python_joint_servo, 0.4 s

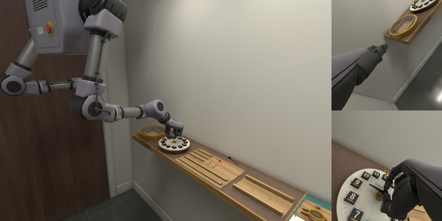R joints -23 -3 102 -28 -44 42, 348 -301 50, 8 -1 -100, 87 -48 7, 1, tips 15 35 108, 22 56 110, 5 45 63, -12 43 56, -28 40 51. L joints -40 10 131 27 -58 -33, 241 239 108, 0 0 -100, -82 57 0, 29, tips 56 -104 75, 30 -143 96, 5 -153 102, -20 -145 97, -44 -123 85. Torso joints 660. Base. Camera -405 -804 466, 77 58 -28, 60 -80 0
right.servo_j([-0.400, -0.057, 1.775, -0.488, -0.760, 0.726])
right.gripper.move(0.001)
right.move_thumb(0.015, 0.035, 0.108)
right.move_index(0.022, 0.056, 0.110)
right.move_middle(0.005, 0.045, 0.063)
right.move_ring(-0.012, 0.043, 0.056)
right.move_little(-0.028, 0.040, 0.051)
left.servo_j([-0.690, 0.179, 2.285, 0.476, -1.020, -0.581])
left.gripper.move(0.029)
left.move_thumb(0.056, -0.104, 0.075)
left.move_index(0.030, -0.143, 0.096)
left.move_middle(0.005, -0.153, 0.102)
left.move_ring(-0.020, -0.145, 0.097)
left.move_little(-0.044, -0.123, 0.085)
torso.move(0.660)
base.move(0.000, 0.000, 0.000)

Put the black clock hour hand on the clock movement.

right.servo_j([-0.404, -0.054, 1.737, -0.508, -0.705, 0.754])
right.gripper.move(0.000)
right.move_thumb(0.016, 0.040, 0.106)
right.move_index(0.021, 0.051, 0.107)
right.move_little(-0.027, 0.040, 0.051)
left.move_thumb(0.055, -0.104, 0.075)
left.move_index(0.030, -0.143, 0.097)
left.move_middle(0.005, -0.153, 0.103)
